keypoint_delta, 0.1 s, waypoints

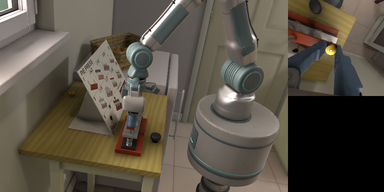R 20 567 839, -1 100 -9, -4 -9 -99, 28. Base. Camera 710, 5 47 88, 99 -11 0

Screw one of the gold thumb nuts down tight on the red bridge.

R498500501508499486456500528 B500500500
